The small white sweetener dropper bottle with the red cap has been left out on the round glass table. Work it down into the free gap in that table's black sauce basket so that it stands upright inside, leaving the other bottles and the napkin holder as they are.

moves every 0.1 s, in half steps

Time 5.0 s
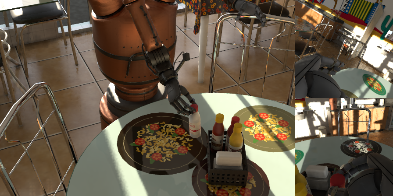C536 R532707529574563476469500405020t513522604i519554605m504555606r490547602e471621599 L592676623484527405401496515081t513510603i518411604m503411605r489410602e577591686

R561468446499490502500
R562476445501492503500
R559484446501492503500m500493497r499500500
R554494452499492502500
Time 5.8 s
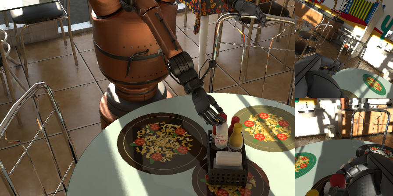C536 R551704513574565483478500403020t513522604i519554605m504555606r489547602e483640601 L592676623484527405401496515081t513510603i518411604m503411605r489410602e576591686

hold
hold
hold
R498516499499500502500
R498534499
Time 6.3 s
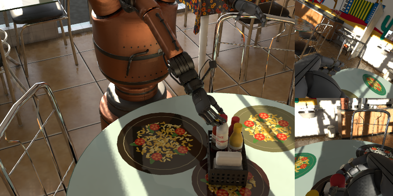C536 R551706512574565483478500403020t513522604i519554605m504555606r489547602e484642602 L592676623484527405401496515081t513510603i518411604m503411605r489410602e577591686

R498548499499500502500
R498550499499500502500
R498556499
R498554499
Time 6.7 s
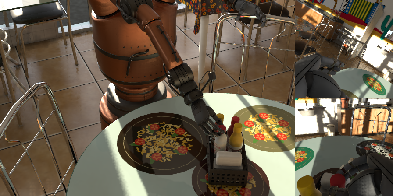C536 R551717512573566483478499403020t513522604i519554605m504555606r489547602e484654602 L592676623484527405401496515081t513510603i518411604m503411605r489410602e576591686

R498544499
R498532499
R498522499
R499516502
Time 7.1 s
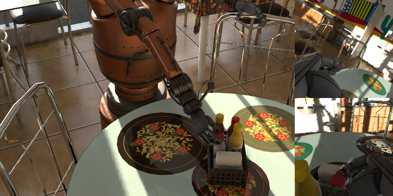C536 R551725512573566483478499402020t513522604i519554605m504555606r489547602e484667605 L592676623484527405401496515081t513510603i518411604m503411605r489410602e576591686

R501508503
hold
hold
hold
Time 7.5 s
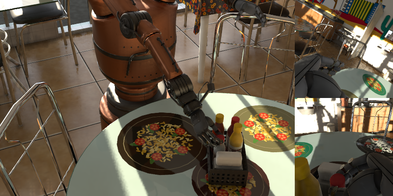C536 R551726512573566482478499403020t513522604i519554605m504555606r489547602e483670605 L592676623484527405401496515081t513510603i518411604m503411605r489410602e577591686

Rt500511497i499494498m500496498
Rt499500500i500499500m500499500
Rt500498500i500502500m500502500r500502500
Rt500496500i500504500m500504500r500504500
